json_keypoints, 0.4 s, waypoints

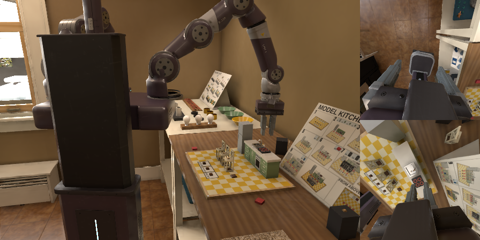R 119 -574 165, 1 1 -100, -1 -100 -1, 20. L 452 97 163, 0 0 -100, 0 -100 0, 94. Base. Camera -847 -325 493, 96 9 -28, 8 -100 -2
{"right": {"points": [118.1, -575.4, 285.5, 119.1, -553.9, 165.7, 118.7, -594.3, 165.3]}, "left": {"points": [452.2, 97.2, 283.3, 452.1, 40.5, 163.2, 452.1, 154.5, 163.5]}, "base": [0.0, 0.0, 0.000]}

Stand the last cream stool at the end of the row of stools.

{"right": {"points": [211.8, -687.9, 273.2, 218.2, -668.3, 153.3, 206.4, -706.9, 153.1]}, "left": {"points": [452.4, 98.2, 283.0, 452.3, 41.4, 162.9, 452.3, 155.4, 163.2]}}
